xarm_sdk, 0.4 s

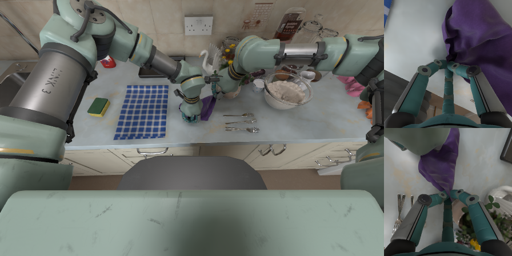R 526 -107 1026, 25 27 -93, 94 -29 17, 0, tips 0 -3 146, 6 8 148, -6 3 149. L 458 0 926, 0 0 -100, 96 -28 0, 0, tips 0 7 146, 8 -4 148, -6 -1 146. Base. Head 0 60. Camera 93 -2 1486, 50 0 -87, 0 -100 0
right.set_servo_cartesian([525.9, -107.1, 1025.7, 169.9, -19.0, 76.3])
right.set_gripper_position(0)
right.move_thumb(0.0, -3.1, 145.7)
right.move_index(6.1, 8.3, 147.8)
right.move_middle(-6.1, 3.1, 148.7)
left.set_servo_cartesian([457.6, -0.4, 926.2, 179.8, -0.1, 74.0])
left.set_gripper_position(0)
left.move_thumb(0.0, 6.5, 146.0)
left.move_index(8.3, -3.5, 148.0)
left.move_middle(-6.0, -0.9, 146.1)
base.move(0.0, 0.0, 0.0)
head.move(-0.1, 59.9)

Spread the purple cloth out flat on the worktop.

right.set_servo_cartesian([526.4, -107.0, 1025.3, 169.9, -19.0, 76.3])
right.set_gripper_position(337)
right.move_thumb(0.0, 28.5, 120.1)
right.move_index(-33.3, -18.6, 104.7)
right.move_middle(35.7, -20.2, 103.2)
left.set_servo_cartesian([455.1, 5.4, 940.1, 179.8, -0.1, 74.0])
left.set_gripper_position(302)
left.move_thumb(0.0, -24.8, 121.5)
left.move_index(-32.4, 18.6, 105.7)
left.move_middle(32.1, 18.4, 105.6)
base.move(-0.1, 0.0, 0.0)
